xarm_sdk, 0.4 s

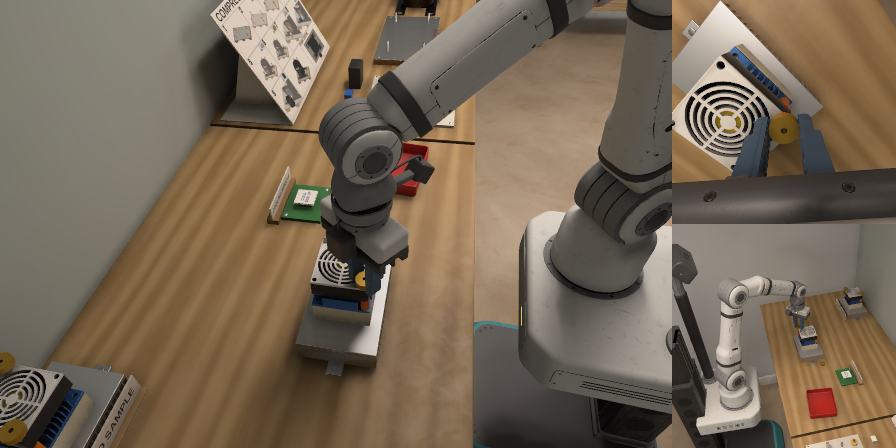R 419 256 143, -1 0 -100, -81 59 0, 24. Camera 324 642 650, 22 -67 -71, -96 -26 -6
arm.set_servo_cartesian([419.3, 256.3, 142.7, 179.8, -0.3, -126.0])
arm.set_gripper_position(183)

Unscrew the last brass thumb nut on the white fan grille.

arm.set_servo_cartesian([419.5, 256.6, 143.4, 179.7, -0.1, -83.4])
arm.set_gripper_position(141)
